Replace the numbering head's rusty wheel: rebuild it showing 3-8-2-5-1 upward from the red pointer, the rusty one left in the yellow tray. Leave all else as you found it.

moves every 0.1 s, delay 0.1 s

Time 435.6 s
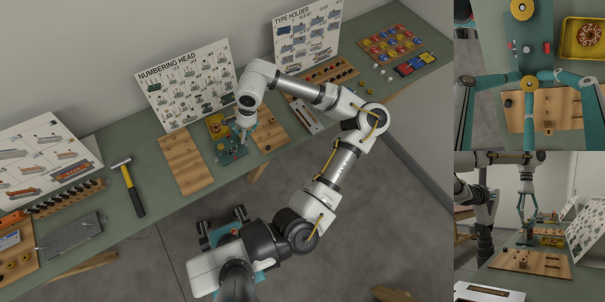C569 R517680336499600500510501600026t500481700i517510700m483510700e603623320

Rt500505498i495497498m505497498
Rt500510497i490494496m510494496
R500499499500504500500t500512496i486492495m514492495
R500498499500523500500t500511497
R500498499500545500500
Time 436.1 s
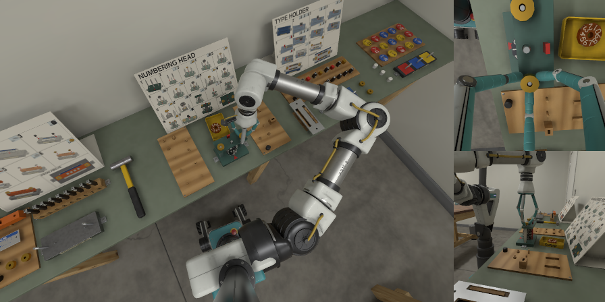C569 R517680336500600499512501599024t500482699i516509699m484510699e603623320

R499498499501561500500i486493495e504495496
R499498499501568500500t500509498i487496496m509492497
R499498498500571500500t500507498i489498497m507493497
R499499498500572500500e503494496
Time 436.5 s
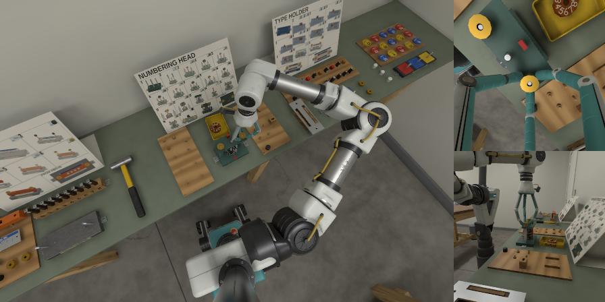C569 R517681336499600500571500571024t500482699i516508699m484510699e604622320

R500499499500572500500i489498497
R500498498500571499500m508492497
R500498498500571500500i488498497e503493495
R500499498500571500500t500509498i486497496m510491497
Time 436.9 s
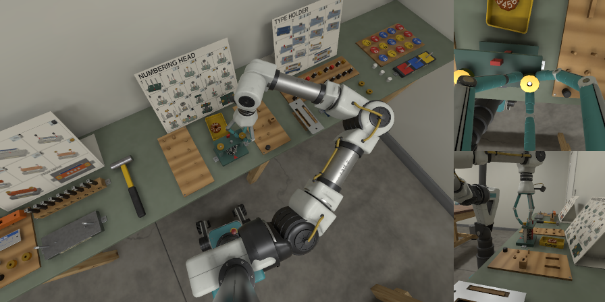C569 R517681336500600500599500486024t500482699i516508699m484510699e604619319

R499498498500572500500t500510497i485496495m512491496
R499499497500572500500t500507498i489498497m509493497e501493496
R499499498500572500500t500509497i488498496m510493496
R499499497500572500500i486497496m511491496
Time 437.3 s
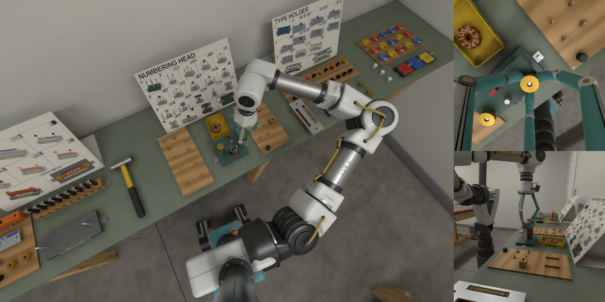C569 R517681336500600500557500418024t500482699i516509699m484510699e604616317

R499499498500571500500t500511497i484496495m512490495e501493496
R499499498500571500500
R499498498500571500500e501489494
R499499498500568500500t500510497
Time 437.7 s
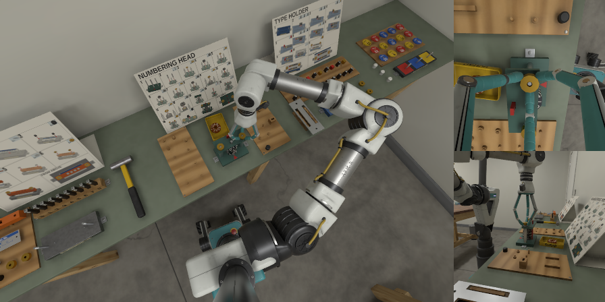C569 R517681336500600501490501401023t500482699i516508699m484510699e603614316

R498498498500549500500
R498498498500528500500i483499495m511488495
hold
Ri482502495m510487495
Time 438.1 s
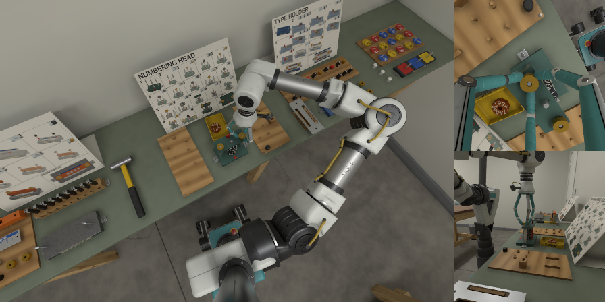C569 R517681336500600500441500419023t500483699i516506699m485511699e603611315

hold
Rm510486495
Rt500505499i491501498m505493498
Rt500499500i500499500m501500500
Ri501501500m499500500
